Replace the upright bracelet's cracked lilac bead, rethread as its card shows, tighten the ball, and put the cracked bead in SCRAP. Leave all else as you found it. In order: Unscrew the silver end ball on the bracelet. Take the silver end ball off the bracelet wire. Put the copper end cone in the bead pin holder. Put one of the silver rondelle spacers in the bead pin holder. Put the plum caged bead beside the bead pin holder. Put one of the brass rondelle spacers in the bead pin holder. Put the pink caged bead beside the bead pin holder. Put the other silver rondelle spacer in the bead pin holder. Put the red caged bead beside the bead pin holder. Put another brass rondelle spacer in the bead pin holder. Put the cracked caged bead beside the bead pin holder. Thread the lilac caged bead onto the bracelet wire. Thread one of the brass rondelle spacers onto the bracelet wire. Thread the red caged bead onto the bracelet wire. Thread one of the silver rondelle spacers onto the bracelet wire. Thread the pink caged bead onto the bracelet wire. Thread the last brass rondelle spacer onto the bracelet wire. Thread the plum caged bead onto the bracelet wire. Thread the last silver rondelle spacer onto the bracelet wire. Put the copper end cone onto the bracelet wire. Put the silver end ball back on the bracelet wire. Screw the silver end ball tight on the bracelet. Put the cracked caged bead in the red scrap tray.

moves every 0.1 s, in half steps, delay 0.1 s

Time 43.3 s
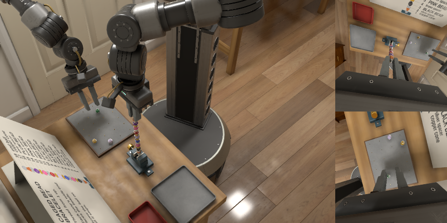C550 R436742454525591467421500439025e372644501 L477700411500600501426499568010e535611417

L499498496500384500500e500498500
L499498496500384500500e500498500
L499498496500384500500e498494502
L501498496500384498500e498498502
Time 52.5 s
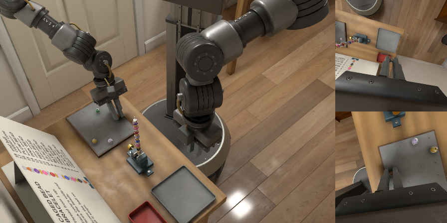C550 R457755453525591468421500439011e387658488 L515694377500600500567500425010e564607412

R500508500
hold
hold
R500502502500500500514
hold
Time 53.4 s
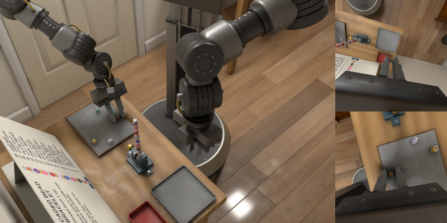C550 R457756453524591468420500440025e387659488 L515694377500600500567500425010e564607412

R502480500
R503458492
R506440487
R510430475
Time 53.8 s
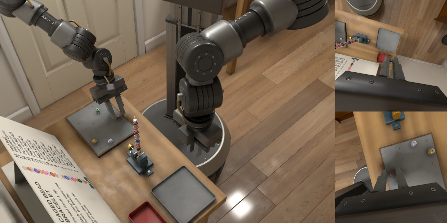C550 R457752453525591468420500439025e387656487 L515694377500600500567500425010e564607412

R515430464e518434472
R521426448
R525422437
R528418431
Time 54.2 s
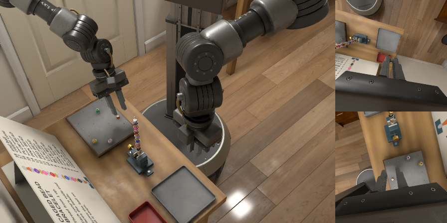C550 R460737445525591468420500439025e390643482 L515694377500600500567500425010e564607412

R526416431
R526414431
R528416431
R532422430
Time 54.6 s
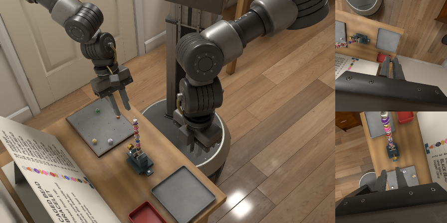C550 R465720431525591468420500439025e398630477 L515694377500600500567500425010e564607412

R534432430
R536448432
R537464437e553476479
R531482454
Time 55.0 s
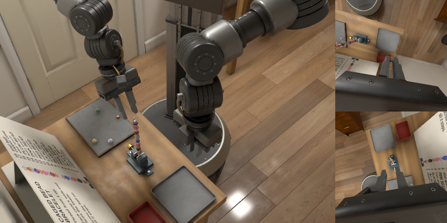C550 R473705415525592468420500439025e408621472 L515694377500600500567500425010e564607412

R523492467
R513496482
R505498493
R500500498
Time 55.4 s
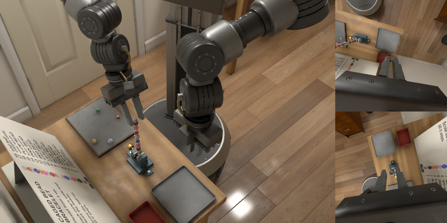C550 R478704409524592468421500439025e416619469 L516694377500600500567500425010e564607412

hold
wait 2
R500500500500500500482
hold
hold
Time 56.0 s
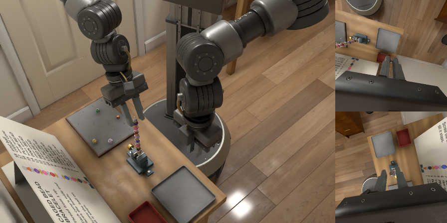C550 R478704409525591468420500439025e416620469 L515694377500600500567500425010e564607412

R500500502
hold
hold
hold
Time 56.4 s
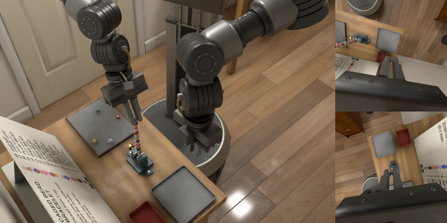C550 R478704409525591468420500439011e416620469 L515694377500600500567500425010e564607412

hold
R500494500
R500486500
R500472500
R500460502
R498454502
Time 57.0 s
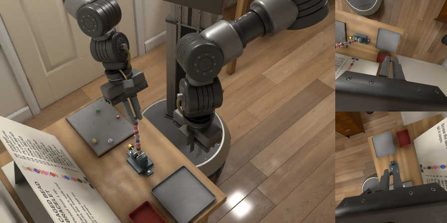C550 R478701409525591468421500439011e416618469 L515694377500600500567500425010e564607412

R495454505
R486466512
R472484524
R458504537
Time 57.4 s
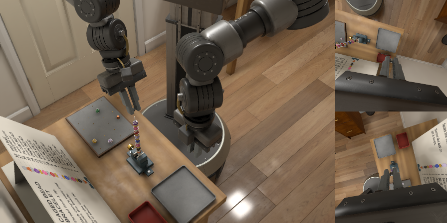C550 R477692410524591468420500439011e414612472 L516694377500600500567501425010e564607412

R447524545
R445546549
R445562547
R449578543e446546523
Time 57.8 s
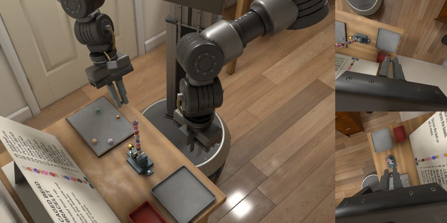C550 R467696418525591468420500439011e403614476 L515694377500600500567500425010e564607412

R454586540e451554521
R456594540e455558522
R456592540
R456594540
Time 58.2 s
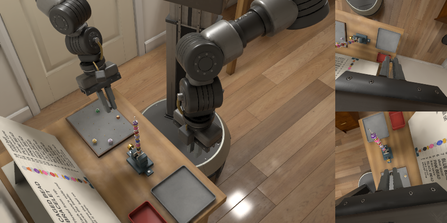C550 R457714427525591468420500439011e393625481 L515694377500600500567500425010e564607412

R454592540
R456590538
R460588537
R468584530
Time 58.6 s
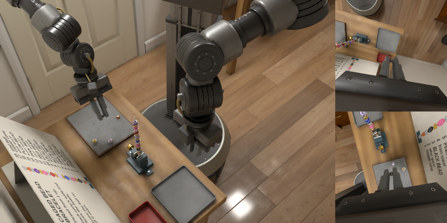C550 R448733435525592468421500439011e385639487 L515694377500600500567500425010e564607412

R475578523
R484566514e494542513
R491552507
R498536502
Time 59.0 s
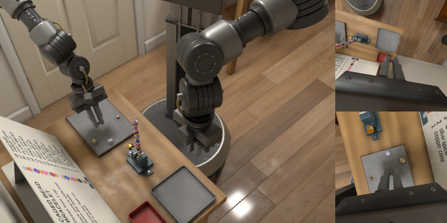C550 R442749440525591468420500439011e382651491 L515694377500600500567500425010e564607412

R500520502
R500508502
hold
R500500500
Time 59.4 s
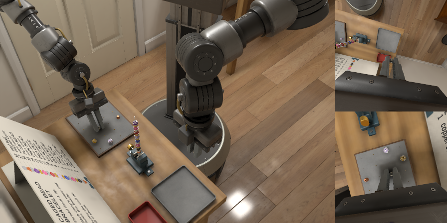C550 R442754440525591468421500439011e382654491 L515694377500600500567500425010e564607412

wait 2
R500500500
R500502500
R500506500
R500508500
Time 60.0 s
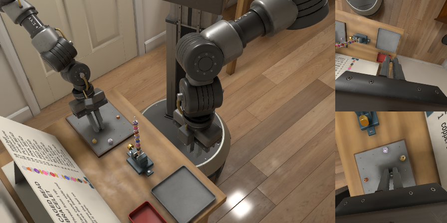C550 R442755440525591468421500439011e382654491 L515694377500600500567500425010e564607412

R500508500
R500506500
hold
hold
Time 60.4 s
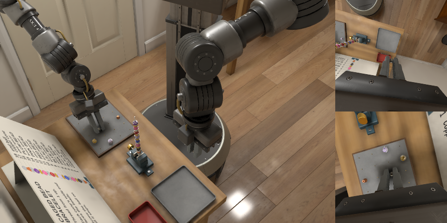C550 R442756440525591468420500439011e383656491 L515694377500600500567500425010e564607412

R500500500500500498514
hold
hold
hold
R500500500
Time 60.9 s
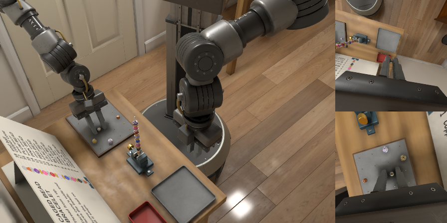C550 R442756440525591468420501439025e382656492 L515694377500600500567500425010e564607412

R502492500
R502480500
R505460497
R509442491
R520434485
